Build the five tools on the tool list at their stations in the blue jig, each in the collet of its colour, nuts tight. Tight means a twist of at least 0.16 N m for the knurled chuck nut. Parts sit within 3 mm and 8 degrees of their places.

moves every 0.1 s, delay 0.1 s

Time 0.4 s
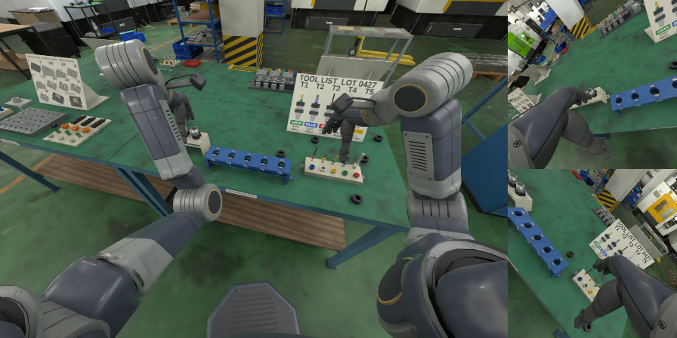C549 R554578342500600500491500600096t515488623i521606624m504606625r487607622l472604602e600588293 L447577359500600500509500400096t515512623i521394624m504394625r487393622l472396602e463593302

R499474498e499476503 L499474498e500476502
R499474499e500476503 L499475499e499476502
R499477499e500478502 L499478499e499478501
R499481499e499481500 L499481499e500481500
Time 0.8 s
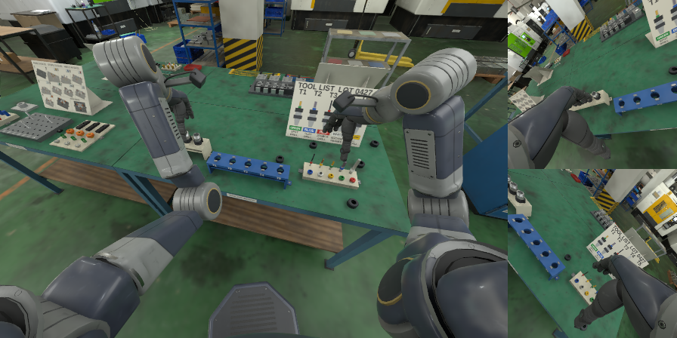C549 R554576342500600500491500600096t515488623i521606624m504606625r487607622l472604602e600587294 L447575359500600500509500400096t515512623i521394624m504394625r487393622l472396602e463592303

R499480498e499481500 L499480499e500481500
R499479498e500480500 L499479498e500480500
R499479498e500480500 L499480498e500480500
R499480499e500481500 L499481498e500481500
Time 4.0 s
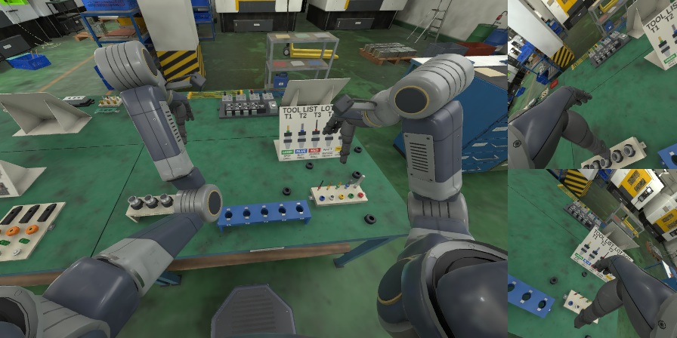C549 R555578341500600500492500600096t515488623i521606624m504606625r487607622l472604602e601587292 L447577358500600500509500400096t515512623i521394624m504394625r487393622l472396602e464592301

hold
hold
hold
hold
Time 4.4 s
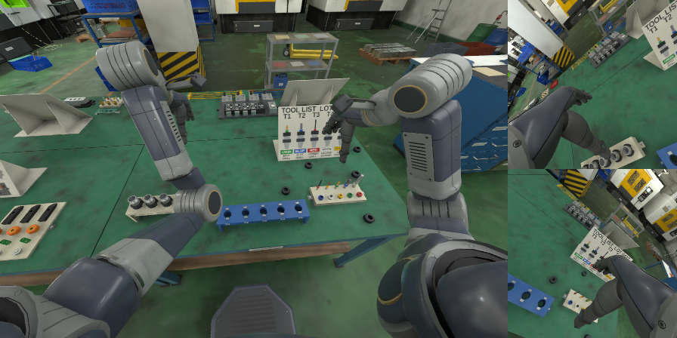C549 R554578342500600500492500600096t515488623i521606624m504606625r487607622l472604602e600587293 L447577359500600500509500400096t515512623i521394624m504394625r487393622l472396602e463593302

hold
hold
R500499498 L500499498
Lr500502500
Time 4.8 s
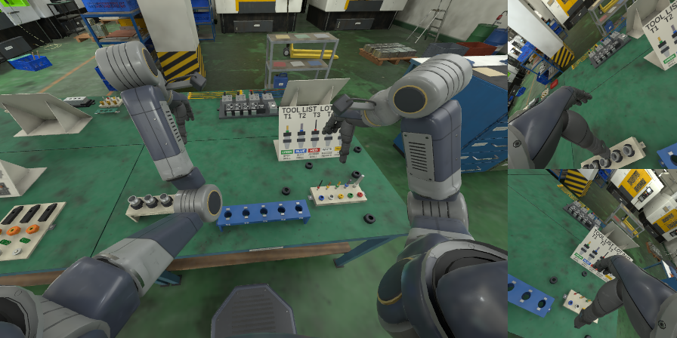C549 R554578342500600500491500600096t515488623i521606624m504606625r487607622l472604602e600587293 L447577359500600500509500400096t515512623i521394624m504394625r487393622l472396602e463593302

Li501500500m501500500r500520501l501508504
Li502500500r501552487l503537506
Lm502500500r502563458l507561486
Li502500500r502544447l507555457
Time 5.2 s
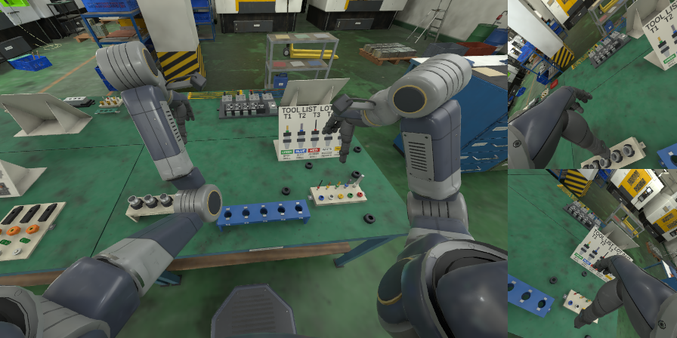C549 R554578342500600500492500600096t515488623i521606624m504606625r487607622l472604602e600587293 L447577359500600500509500400096t515512623i522395624m505394625r488430617l473419609e463592302

Lr502516459l505528452
Lr501502485l501504471
Ll500499491
Lr500500498l500500498
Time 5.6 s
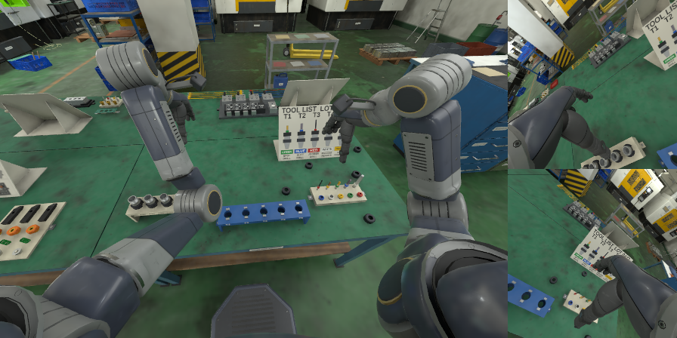C549 R554578342500600500492500600096t515488623i521606624m504606625r487607622l472604602e600587293 L447577359500600500509500400096t515512623i524395624m506394625r490461569l479461562e463593302

Rr500499500 Lr500500498l500500498
Ri501500500m501500500r500480501l501492504
Ri502500500m502500500r501448487l503463506 Lr500500499
Rr502437457l507439486
Ri502500500r502456447l507445457 Lr500499499
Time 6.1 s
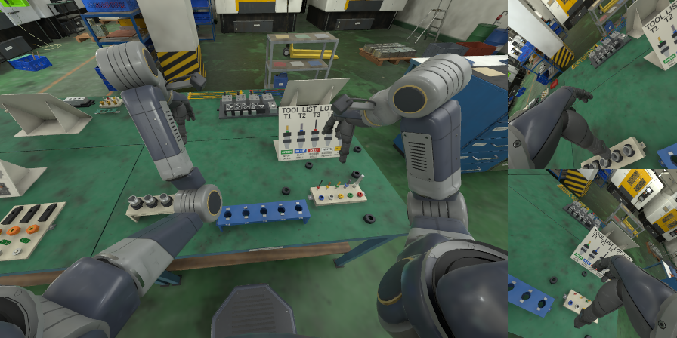C549 R554578342500600500492500600096t515488623i522605624m505606625r488570617l473581609e600587293 L447577359500600500509500400096t515512623i524395624m506394625r490461567l479461559e463593302

Rr502484459l505472452
Rr501498486l501496471
Rr500500498l500501491
Rr500500498l500500498
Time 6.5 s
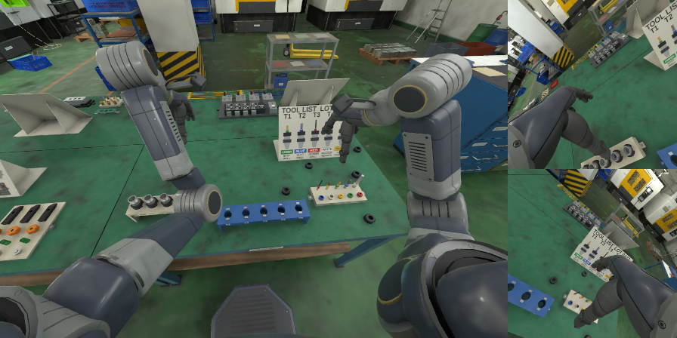C549 R554578342500600500492500600096t515488623i524605624m506606625r490539569l479539562e600587293 L447577359500600500509500400096t515512623i524395624m506394625r490460567l479461559e463593302

Rr500500498l500500498 L498499499
Rr500500498 L495497499502499501500
Rr500500498 L491494500504497502500e488502502
L488492502505496503500e482504503
Rr500501499 L485491502506496503500e479504502
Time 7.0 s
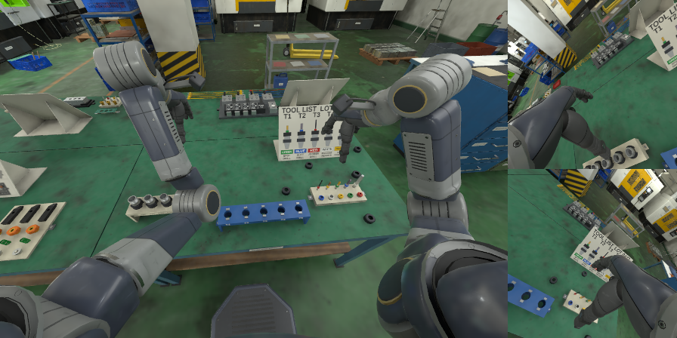C549 R554578342500600500492500600096t515488623i524605624m506606625r490539567l479539559e600587293 L445576360498600503511503401096t515512623i524395624m506394625r490460567l479461559e461593302

L483490502507496504500e475505501
L483489502508495505500e471505501
L483490502509495505500e467508499
L483492501509496506500e464508496
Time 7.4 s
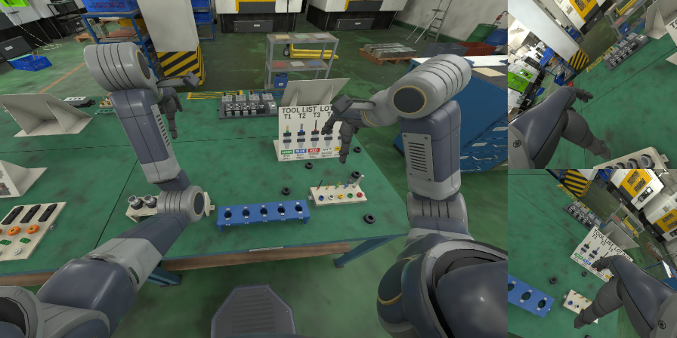C549 R554578342500600500491500600096t515488623i524605624m506606625r490540566l479539559e600587293 L438571362491599513517514402096t515512623i524395624m506394625r490460567l479461559e450595303

L484495500508497506500e461508493
L486500498507498506500e459509490
L489506497506499505500e458509486
L492512496504500504500e459508483
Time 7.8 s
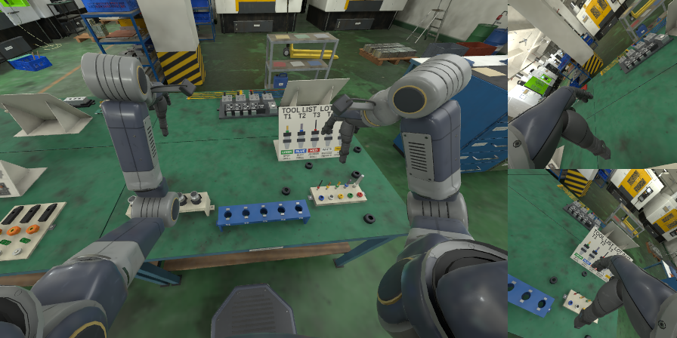C549 R554578342500600500491500600096t515488623i524605624m506606625r490540566l479539559e600587293 L431569363480595524520528406096t515512623i524395624m506394625r490460567l479461559e433599300

L494519494502501503500e460508479
L496525492500502502500e462508476
L498531489498502500500e464507474
L500536486496502498500e467506472
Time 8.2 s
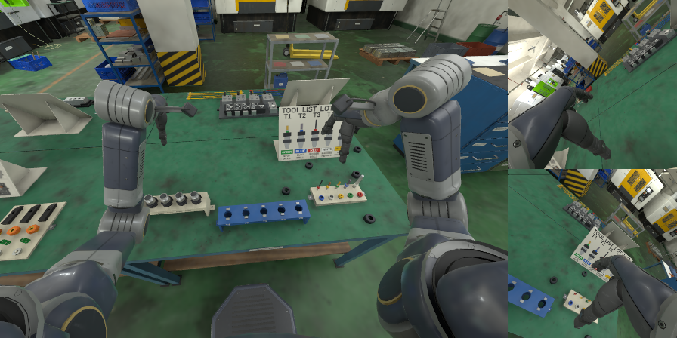C549 R554578342500600500491500600096t515488623i524605624m506606625r490540566l479539559e600587293 L428578361476593528517532407096t515512623i524395624m506394625r490460567l479461559e415602291

L501540484494502497500e471506471
L503541481493502495500e475506471
L505541478492502494500e479505471
L506539476492502493500e482504472
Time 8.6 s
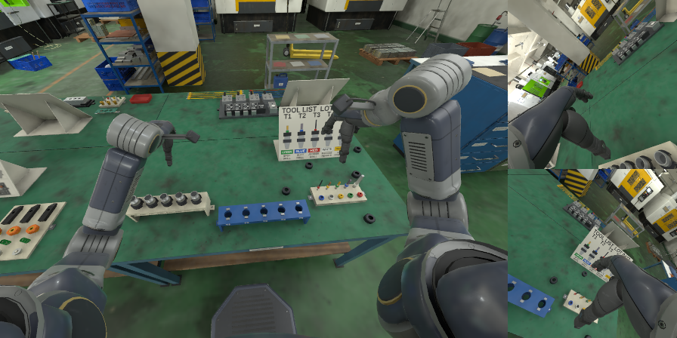C549 R554578342500600500491500600096t515488623i524605624m506606625r490540566l479539559e600587293 L429595354480596521516524404096t515512623i524395624m506394625r490460567l479461559e402605278

L507536476492501492500e485504474
L507532476492500493500e489503478
L507528478492500493500e492502480
L507523480493500494500e493502484
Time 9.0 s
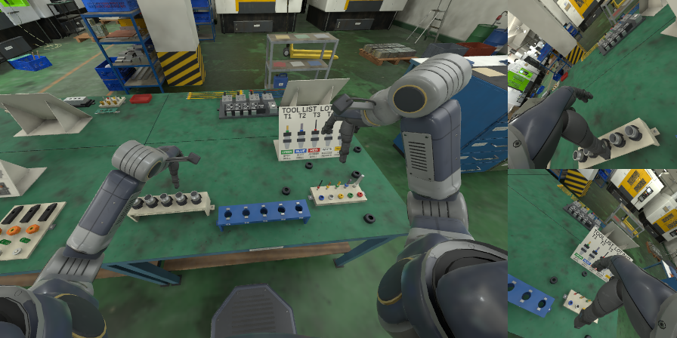C549 R554578342500600500491500600096t515488623i524605624m506606625r490540566l479539559e600587293 L433612343491599509516511402096t515512623i524395624m506394625r490460567l479461559e395607266

L506517484495500495500e495501488
L505511488496500496500e497501492
L503506492498500497500e498500495
L501503496499500499500
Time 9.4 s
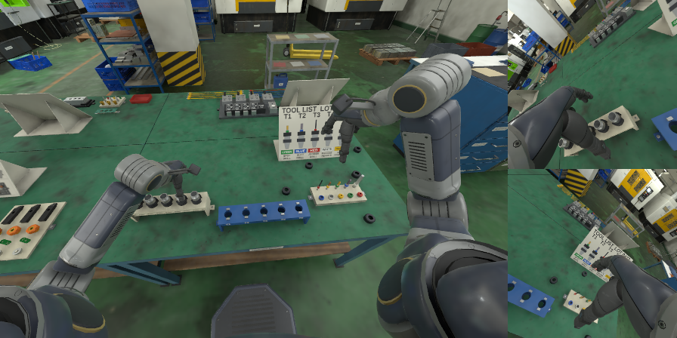C549 R554578342500600500492500600096t515488623i524605624m506606625r490540566l479539559e600587293 L436620336499600501517501401096t515512623i524395624m506394625r490460567l479461559e393608260

hold
hold
hold
hold
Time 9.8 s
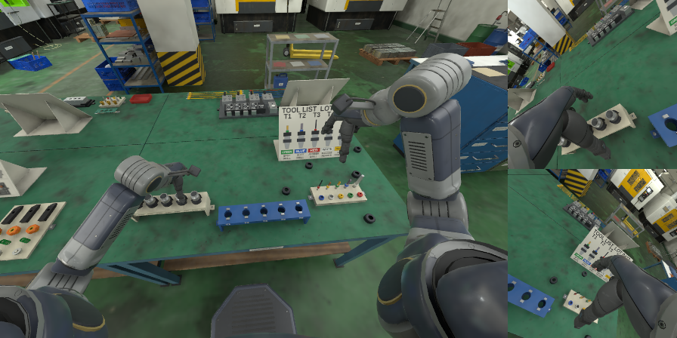C549 R554578342500600500492500600096t515488623i524605624m506606625r490540566l479539559e600587293 L436621335500600500517500401096t515512623i524395624m506394625r490460567l479461559e392608260

L500499498
hold
L499499498
hold
hold
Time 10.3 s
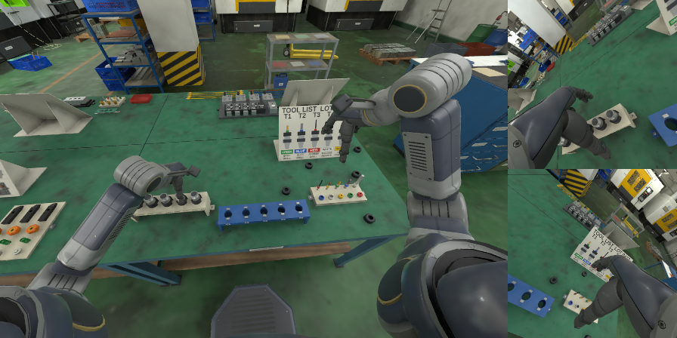C549 R554578342500600500492500600096t515488623i524605624m506606625r490540566l479539559e600587294 L436621335500600500517500401096t515512623i524395624m506394625r490460567l479461559e392608260

R506510501500504500500t500502501i500496501m500498500e509501488 L500511504500498500500t500498501i500504501m500502500
R514522503500509500500t500510501i500486501m500489500e518502475 L499525511500496500500t500490501i500514501m500511500
R521531504500512500500t500511501i500486501m500488500e522503467 L500534515500496500500t500489501i500514501m500512500
R525538506500513500500t500514501i500489500m500488500e518509465 L500537516501495500500t500486501i500511500m500512500
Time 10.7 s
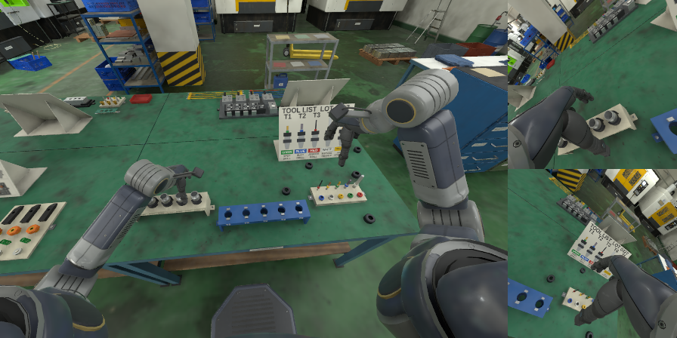C549 R559585343500600500501500600090t515494624i524596626m506600625r490540566l479539559e604587288 L435629339500600499520499402089t515506624i524404626m506400625r490460567l479461559e394610258

R528544507501514500500t500512500i500490500m500488500e506522467 L499532512501496500500t500488500i500510500m500512500
R529547508501514500500t500513500i500489500m500488500e497530469 L499523508501497500500t500488500i500511500m500512500
R529548508500513500500t500512500i500489500m500488500e493530471 L499511503t500488500i500511500m500512500
R529548508500514500500t500512500i500489500m501488500e490527473 Lt500495500i500501500m500502500r500500499
